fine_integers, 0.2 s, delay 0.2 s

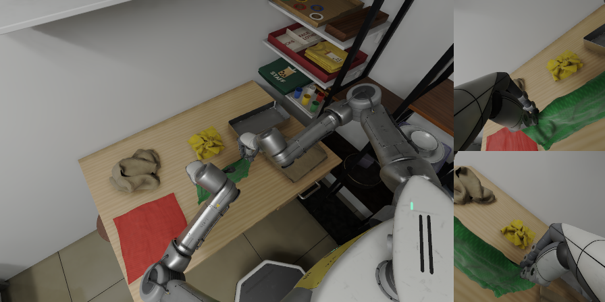R 604 -122 231, 0 0 -100, 100 1 0, 0, tips 16 37 135, 24 51 135, 7 52 136, -11 51 131. L 604 95 232, -1 0 -100, -100 -1 1, 0, tips 17 -41 135, 26 -54 136, 7 -54 136, -11 -51 131. Base. Camera 194 273 1087, 45 -33 -83, -57 -82 2
60387,-12150,23145,-22103,-22315,13,0,1622,3704,13522,2421,5098,13462,687,5186,13610,-1122,5109,13110,60358,9453,23216,22246,-22067,-79,0,1692,-4134,13528,2574,-5430,13579,682,-5418,13613,-1093,-5139,13141,0,0,0

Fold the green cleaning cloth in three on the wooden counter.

65296,-12026,22361,-22105,-22326,-36,34,1804,5056,13143,2340,4615,13303,638,4800,13417,-1123,5130,13080,65220,9482,22361,22282,-22126,-27,0,1888,-5506,13115,2340,-4643,13283,628,-4964,13404,-1094,-5134,13142,-2,0,1
